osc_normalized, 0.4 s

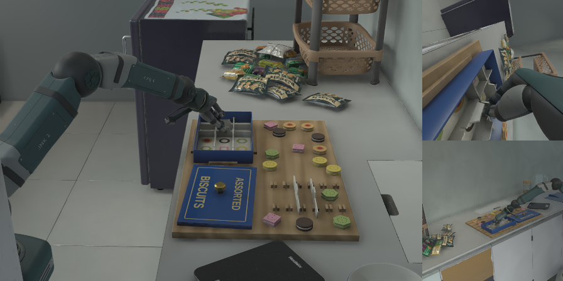R 700 -429 53, 10 -56 -83, 99 1 12, 0, tips 15 40 125, 16 53 126, 7 45 65. Base. Camera -873 -536 783, 89 8 -44, 9 -100 -1

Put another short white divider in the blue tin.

[-0.001, 0.001, 0.042, 0.000, 0.000, 0.000, 0.97, -0.015, -0.081, 0.014, -0.018, 0.096, 0.023, 0.000, 0.000, 0.000, 0.000, 0.000, 0.000]
